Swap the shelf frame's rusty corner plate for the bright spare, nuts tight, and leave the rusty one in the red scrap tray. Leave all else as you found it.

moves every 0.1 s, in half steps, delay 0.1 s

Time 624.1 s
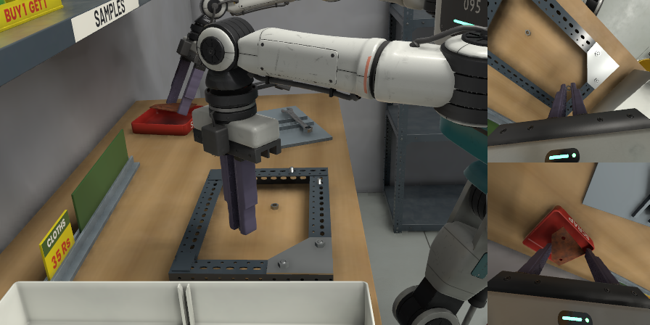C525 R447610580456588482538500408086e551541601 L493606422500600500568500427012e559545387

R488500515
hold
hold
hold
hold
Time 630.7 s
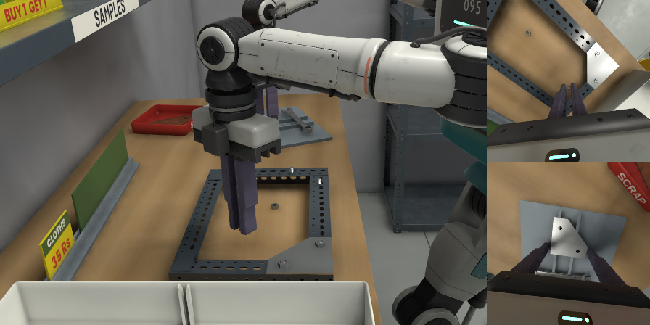C525 R505618562500600500473500596102e562540609 L493606422500600500568500427012e559545387

hold
R500500500500500500460
R500500500500500500460
R500500500500500500460
hold
R500500500500500500490
R500500500500500500490
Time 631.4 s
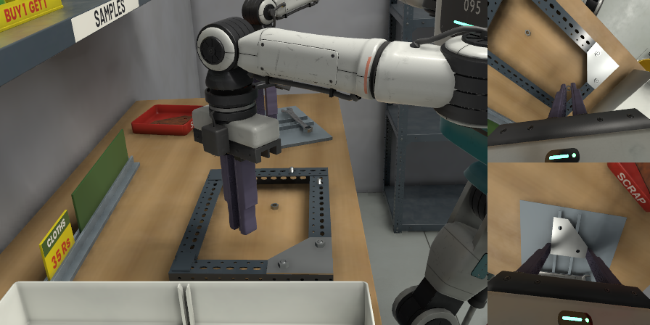C525 R505618562500600500473500596089e562540609 L493606422500600500568500427012e559545387

R500490500500500500490
R500474500
R501458492500496500500
R504450478500492500500
R509460451500480500500
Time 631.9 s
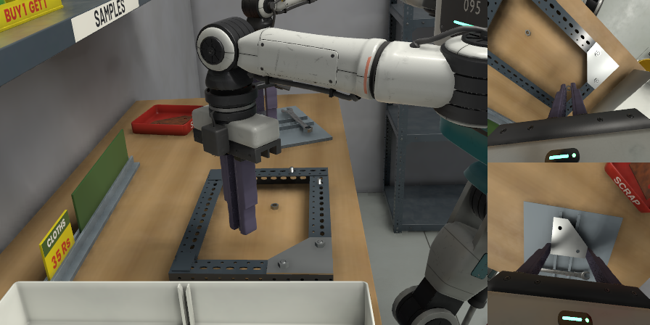C525 R505612561500600500471500596089e562538609 L493606422500600500568500427012e559545387

R515480417500464500500
R519496395500454500500e448480460
R520500388500452500500e443478452
R520500389498454500500e442478443
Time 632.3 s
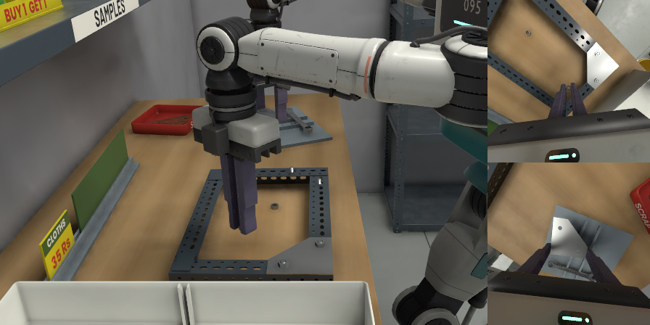C525 R508608546500600501450499587089e555535604 L493606422500600500568500427012e559545387

R520500389498454500500
R522500390498452500500
R522500390498452500500
R520500391498454500500
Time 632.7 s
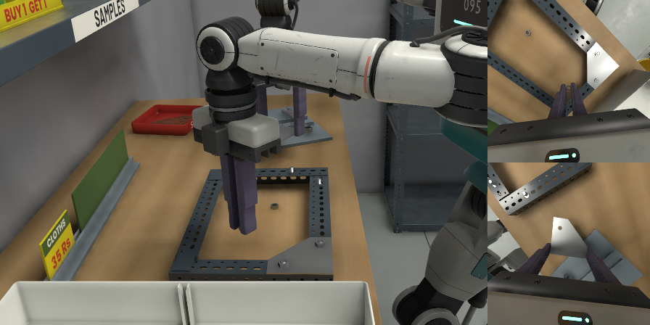C525 R513608522500600501423499563089e542531590 L493606422500600500568500427012e559545387

R520500391498454500500
R520500389498452500500e458492407
R520500389498452500500e464492404
R518504409498462500500
